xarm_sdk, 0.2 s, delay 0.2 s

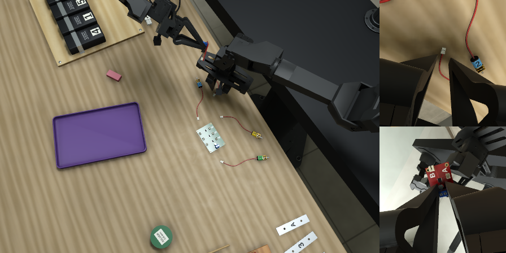R 382 -110 1020, -54 75 -39, -39 -63 -67, 9. L 335 -74 806, 7 -6 -100, 46 -88 9, 16. Camera 652 231 1661, -21 -27 -94, -85 53 4
right.set_servo_cartesian([382.2, -109.7, 1019.7, -120.2, 39.0, 15.6])
right.set_gripper_position(120)
left.set_servo_cartesian([334.8, -74.1, 806.4, 175.1, -2.1, 27.8])
left.set_gripper_position(210)

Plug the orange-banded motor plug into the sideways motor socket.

right.set_servo_cartesian([382.2, -109.7, 1019.7, -120.3, 39.0, 15.5])
right.set_gripper_position(0)
left.set_servo_cartesian([335.1, -74.6, 803.1, 174.9, -2.1, 27.9])
